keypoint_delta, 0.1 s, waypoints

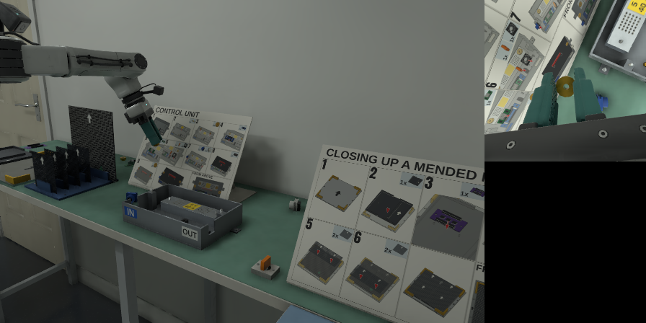R -269 262 1112, 43 90 2, 2 2 -100, 23. Base. Camera 452, 0 29 96, 100 -1 0

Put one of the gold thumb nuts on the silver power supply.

R535542439500500469497499515 B500500500
